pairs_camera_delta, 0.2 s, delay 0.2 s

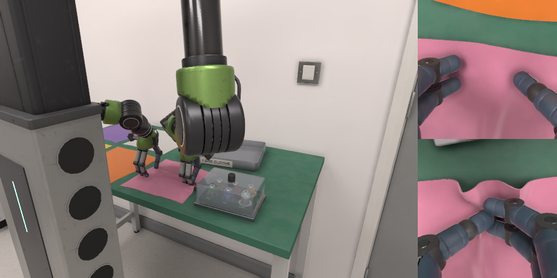R -58 143 917, 0 94 35, -48 31 -82, 0, tips 0 -3 141, 12 5 144, -12 4 144. L -218 110 1001, 0 94 35, 48 -30 82, 49, tips 0 34 145, 12 -33 147, -12 -33 147. Base. Camera 469, 0 -94 -35

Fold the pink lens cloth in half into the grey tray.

R: position x=+0 y=+1 z=+0 thumb thumb_x=+0 thumb_y=+12 thumb_z=-6 index index_x=+0 index_y=-11 index_z=-5 middle middle_x=+0 middle_y=-9 middle_z=-5 | L: position x=+0 y=+4 z=+1 grip=-9 thumb thumb_x=+0 thumb_y=-7 thumb_z=-1 index index_x=+0 index_y=+5 index_z=+0 middle middle_x=+0 middle_y=+5 middle_z=+0
